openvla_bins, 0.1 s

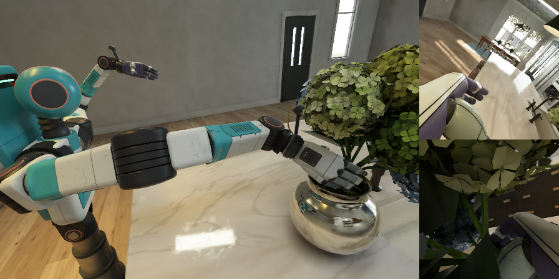R 349 73 469, 89 32 32, 19 38 -90, 35, tips 14 20 122, 20 71 123, 4 70 123, -13 68 120, -28 68 108. L -315 -332 946, 69 53 -50, -70 27 -67, 93, tips 15 10 122, 21 -103 119, 4 -105 123, -13 -106 119, -28 -102 98. Camera 496, -9 -91 -40

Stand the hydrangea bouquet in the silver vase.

123 127 126 128 128 128 99 128 128 128 128 128 128 128 128 128 128 128 128 128 129 128 128 128 128 128 128 128 255 128 128 128 128 128 128 128 128 128 128 128 128 128 128 128
